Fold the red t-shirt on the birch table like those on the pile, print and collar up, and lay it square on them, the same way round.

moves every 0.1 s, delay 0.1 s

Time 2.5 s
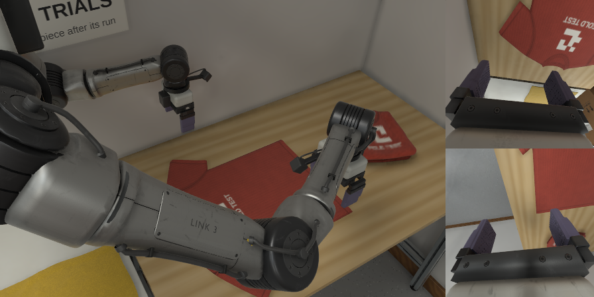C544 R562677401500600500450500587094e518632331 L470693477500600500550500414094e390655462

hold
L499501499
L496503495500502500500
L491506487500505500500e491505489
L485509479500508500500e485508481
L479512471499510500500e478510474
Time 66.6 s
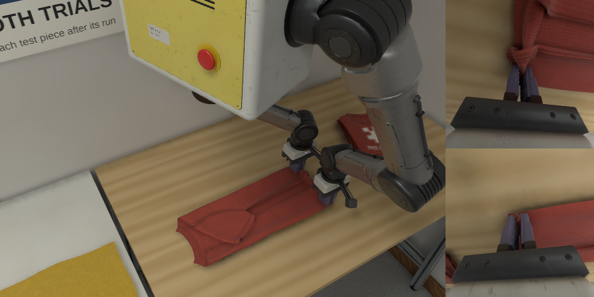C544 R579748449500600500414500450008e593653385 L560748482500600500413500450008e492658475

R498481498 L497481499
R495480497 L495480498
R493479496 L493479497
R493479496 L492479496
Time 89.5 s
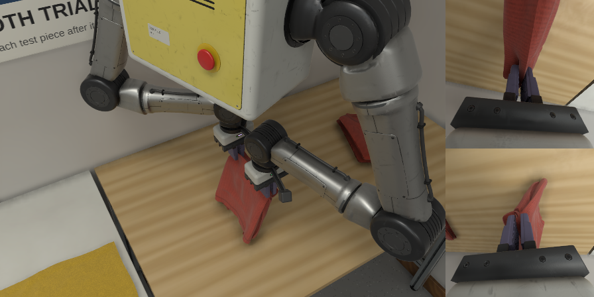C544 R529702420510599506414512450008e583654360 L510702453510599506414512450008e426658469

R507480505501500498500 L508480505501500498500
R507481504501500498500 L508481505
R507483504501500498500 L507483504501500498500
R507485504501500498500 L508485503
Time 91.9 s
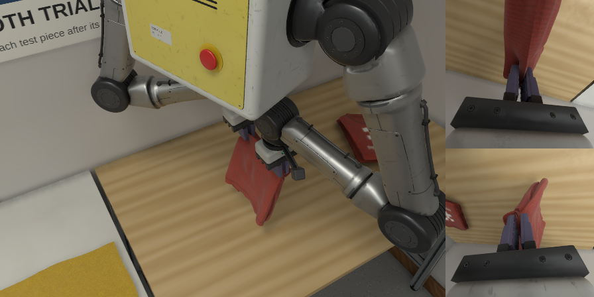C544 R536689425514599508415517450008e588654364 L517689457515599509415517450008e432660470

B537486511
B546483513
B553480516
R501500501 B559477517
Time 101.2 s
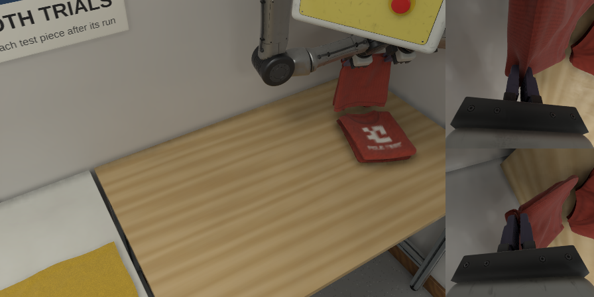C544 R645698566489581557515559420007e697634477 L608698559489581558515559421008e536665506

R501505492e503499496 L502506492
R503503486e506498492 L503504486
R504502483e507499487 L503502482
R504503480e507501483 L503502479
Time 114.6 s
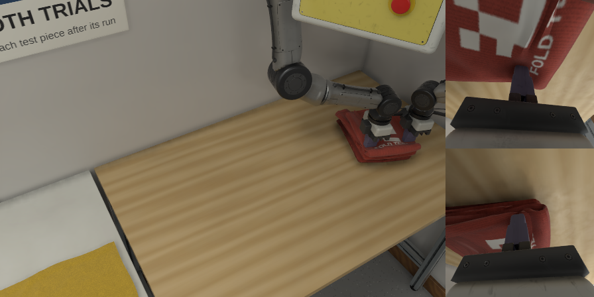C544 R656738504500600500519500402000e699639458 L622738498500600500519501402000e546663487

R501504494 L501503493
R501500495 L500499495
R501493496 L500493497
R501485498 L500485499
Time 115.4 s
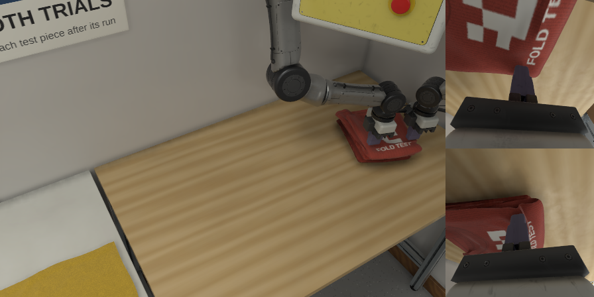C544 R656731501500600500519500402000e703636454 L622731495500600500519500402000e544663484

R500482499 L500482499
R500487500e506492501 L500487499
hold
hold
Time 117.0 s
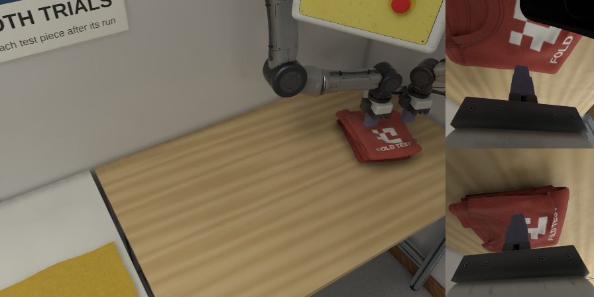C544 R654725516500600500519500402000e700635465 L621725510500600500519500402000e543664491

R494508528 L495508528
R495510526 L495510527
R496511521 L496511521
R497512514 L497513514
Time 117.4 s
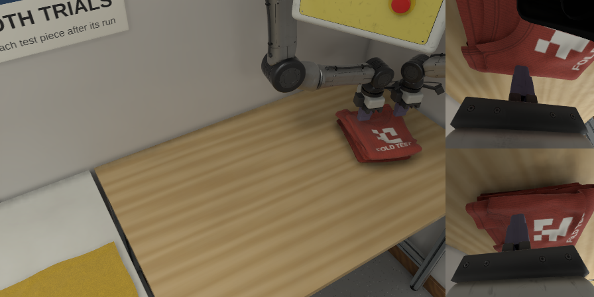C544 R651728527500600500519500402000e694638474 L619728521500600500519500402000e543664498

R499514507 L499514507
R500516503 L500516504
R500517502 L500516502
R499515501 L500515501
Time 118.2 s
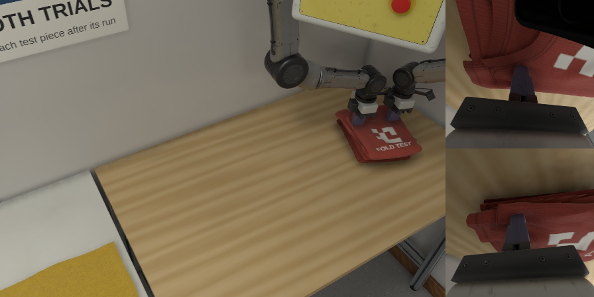C544 R650738532500600500519500402000e686642478 L618738526500600500519500402000e545664502

R498500507 L498500506
R498500507 L498500506
R498500507 L498500506
R499501505 L498501505
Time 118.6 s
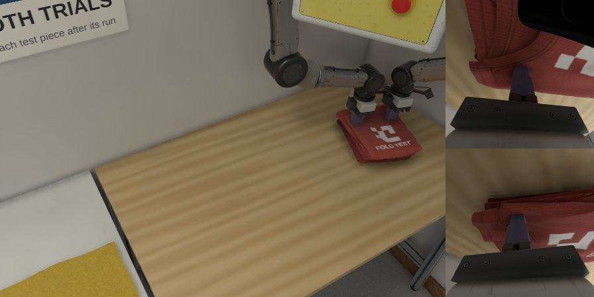C544 R650738535500600500519500402000e684642480 L617738528500600500519500402000e545664503

R499501505 L498501505
R498501504
R499500503 L499500503
hold
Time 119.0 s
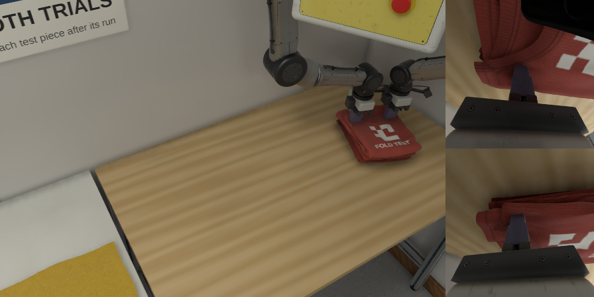C544 R649739536500600500519500402000e683642481 L617739530500600500519500402000e545664504

hold
hold
R499501502 L499500502
R499501504 L499501503
R498500505 L498501505
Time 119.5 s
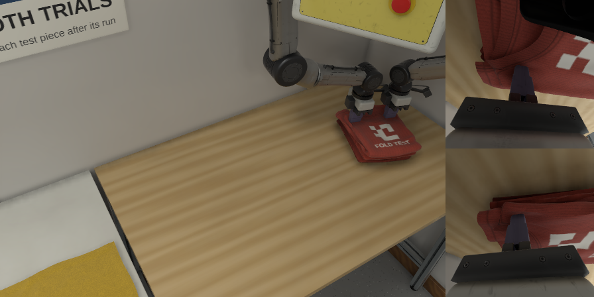C544 R649739537500600500519500402000e683642482 L617739531500600500519500402000e544664505

R498500506 L498501506
R498501506 L498500507
R498501507 L498501507
R498501507 L497501507
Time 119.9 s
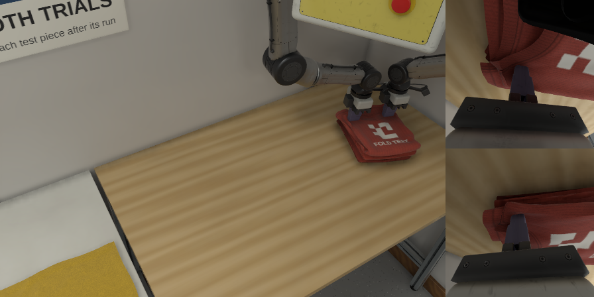C544 R648739539500600500519500402000e681642483 L616739533500600500519500402000e544664506

R497501508 L497501507
R497501507 L497501507
R498501506 L498501507
R498501505 L499501505
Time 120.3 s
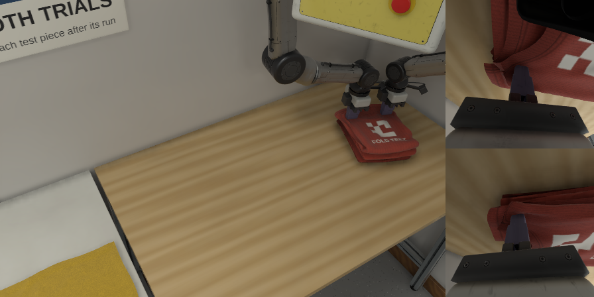C544 R648739542500600500519500402000e679643485 L615739535500600500519500402000e544664507

R498501504 L499501504
R499501503 L499501503
hold
hold
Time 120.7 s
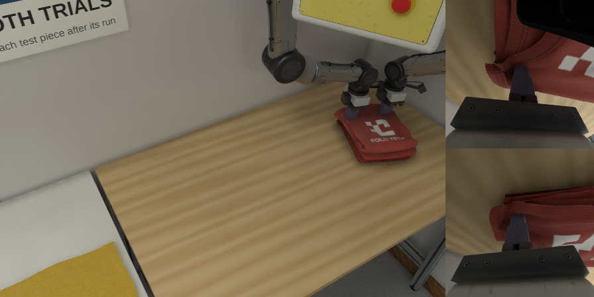C544 R647739543500600500519500402000e678643486 L615739537500600500519500402000e544664508

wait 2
R500495501 L499495501
R500489500 L499489501
R500484500 L500485500
R500483498500500500510 L501482498500500500510
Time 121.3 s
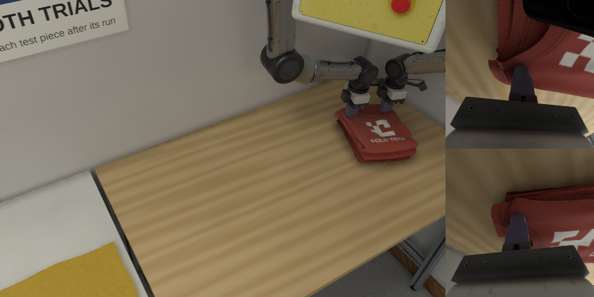C544 R647736543500600500519500402000e679642486 L614736537500600500519500402000e543664508

R501480495500500500507 L501480494500500500507
R502479492500500500527 L501479491500500500527
R503479488e521490492 L502480487
R503481484500500500540 L503481485500500500539
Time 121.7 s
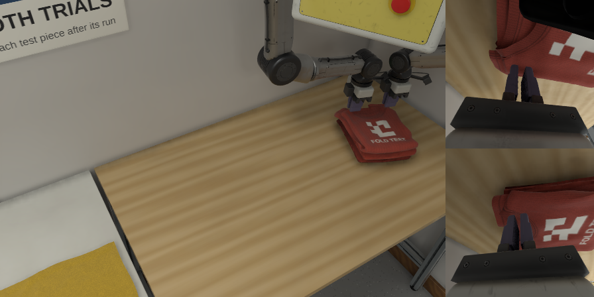C544 R648728541500600500519500402004e686639484 L615728534500600500519500402010e541664506

R503483483500500500540 L504483483e497500493
R503486482499500500540 L504485483500500500540
R503488483500500500540 L502488483500500500540
R503490483500499500540 L503490483499500500540
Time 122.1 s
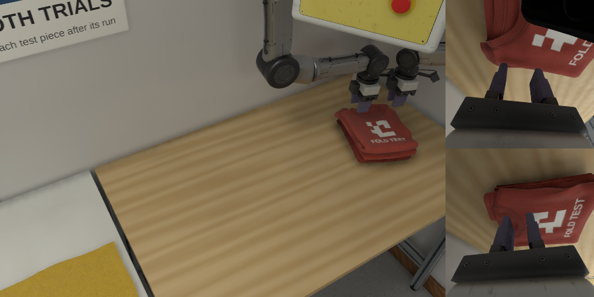C544 R649721534500600500519500402028e694636479 L616721528500600501519501402045e539664503

R502492484500500500540 L503492484499500500540
R502494487499500500540 L503494487500500500535
R501497493500500500540 L501496492
R501499497500500500534
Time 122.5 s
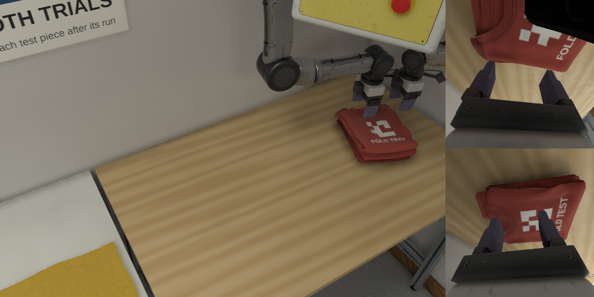C544 R650718528500600500519500402064e698634474 L618718522500600500519500402081e539664499

hold
hold
hold
R502495494500506500500 L498496500
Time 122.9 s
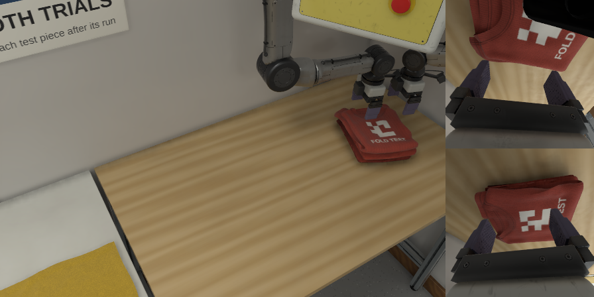C544 R650718528500600500519500402094e699634474 L618718521500600500519500402094e539664498

R503489488500513500500 L494491499500501500500
R505485482500516500500 L492488497
R504483480500516500500 L491487497500502500500
R505481477500516500500 L489485498
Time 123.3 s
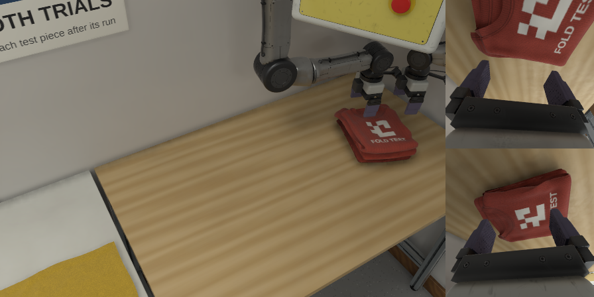C544 R652713522500600500502500400094e701633469 L615714521501600500518500402094e537665498

R505480474500516500500 L488484497
R504480471500516500500 L486483496500501501500
R503480470499516500500 L485483496
R502481468499516500500 L483483496500501500500
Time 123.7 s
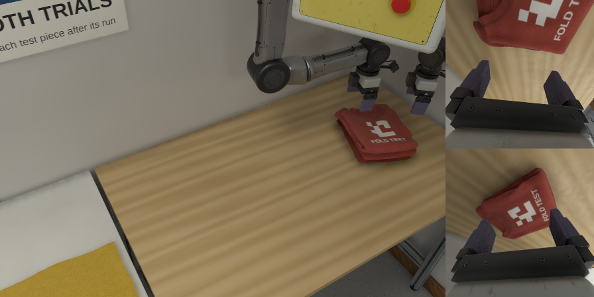C544 R654705511500600500479501402094e707631458 L610707519500600500516500401094e532664497

R501482467500516500500 L483483495500501500500
R500484465500516500500 L482483495500502500500
R500485465500515500500 L481484494
R498487464500515500500 L480486495
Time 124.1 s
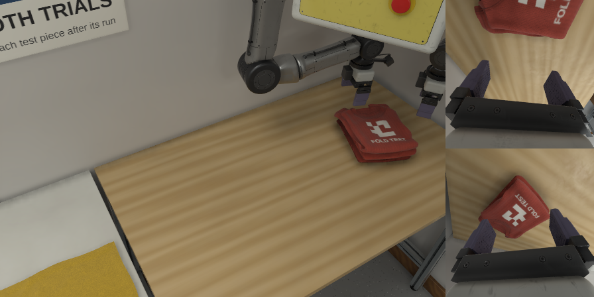C544 R654697498500600500457501410094e711628446 L603700517500600500514500401094e525664496

R496488462500516500500 L480487494500501500500
R494488462499516501500 L479487494
R493489462499516501500 L479487493500501501500
R492490463500516500500 L479488493500501501500
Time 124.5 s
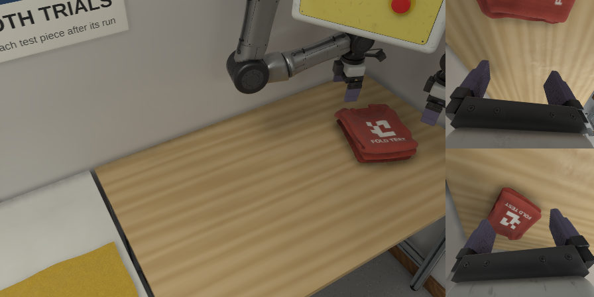C544 R653692482500600500438500422094e712625432 L594694515501600500513500401094e517663494

R491492464500516500500e499492475 L480490493500502500500
R490493466500516500500e499493477 L480491494
R489495468500516500500e497495478 L481492494500501500500
R489496470500516500500 L482493494
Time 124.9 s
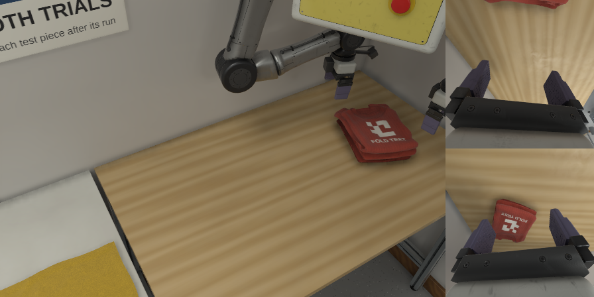C544 R649689468500600500421500438094e712621421 L586690512501600500511500401094e509661492

R490497472500515500500 L483494495500501500500
R491498476499515500500 L485496496500502500500
R492499480499515500500 L488496496
R496499488500510500500 L493498497
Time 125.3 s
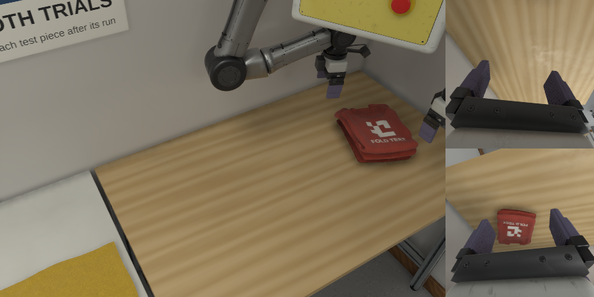C544 R645687457500600500410500457094e710620413 L580688510501600500509500400094e502658491

hold
R500500500
hold
hold
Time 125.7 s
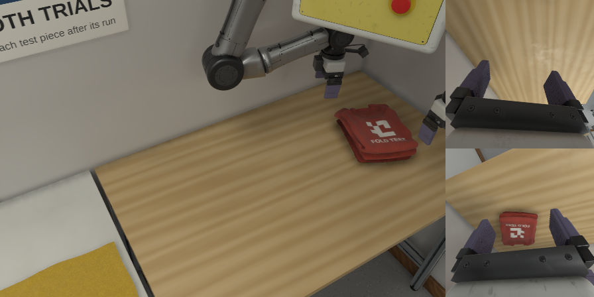C544 R645687455500600500407500463094e710619410 L579687509501600500509500400094e500658491

hold
hold
hold
hold
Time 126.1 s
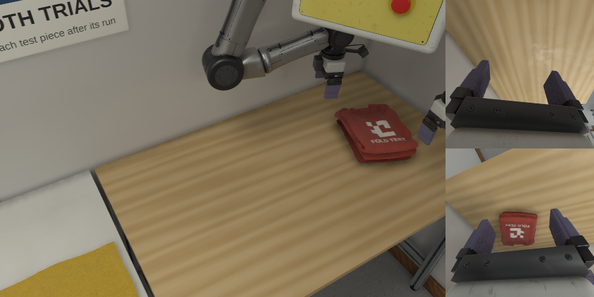C544 R644687455500600500407500463094e710619411 L578687509500600500509500400094e500658491

hold
hold
hold
hold
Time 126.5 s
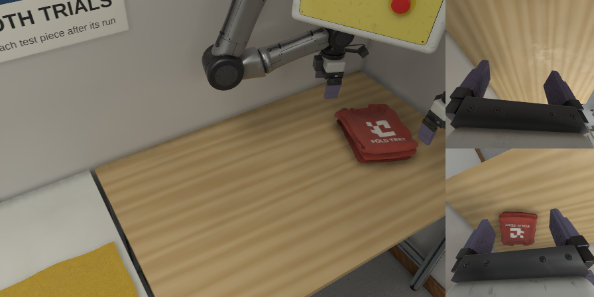C544 R644687455500600500407500463094e710620411 L579687509500600500509500400094e500658491

done
